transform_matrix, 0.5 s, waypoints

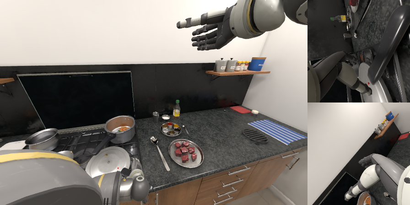R 430 131 722, 12 99 -7, 99 -12 -7, 81, tips 13 -10 103, 18 89 104, 3 90 105, -11 90 102, -24 88 86. L 362 348 87, -9 77 -63, -99 -13 -3, 78, tips 13 6 104, 17 -84 106, 4 -84 105, -10 -85 102, -24 -85 88. Camera 118 48 663, 78 47 -41, 52 -86 0
right matrix: 0.080 0.990 0.119 0.430 0.063 -0.124 0.990 0.131 0.995 -0.072 -0.072 0.722; gripper: 0.081; thumb: 0.013 -0.010 0.103; index: 0.018 0.089 0.104; middle: 0.003 0.090 0.105; ring: -0.011 0.090 0.102; little: -0.024 0.088 0.086
left matrix: 0.105 -0.991 -0.088 0.362 -0.622 -0.135 0.771 0.348 -0.776 -0.027 -0.630 0.087; gripper: 0.078; thumb: 0.013 0.006 0.104; index: 0.017 -0.084 0.106; middle: 0.004 -0.084 0.105; ring: -0.010 -0.085 0.102; little: -0.024 -0.085 0.088

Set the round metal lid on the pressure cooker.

left matrix: 0.103 -0.991 -0.088 0.362 -0.623 -0.134 0.771 0.352 -0.775 -0.025 -0.631 0.063; thumb: 0.013 0.005 0.105; index: 0.017 -0.086 0.106; middle: 0.004 -0.083 0.105; ring: -0.010 -0.084 0.102; little: -0.024 -0.086 0.088
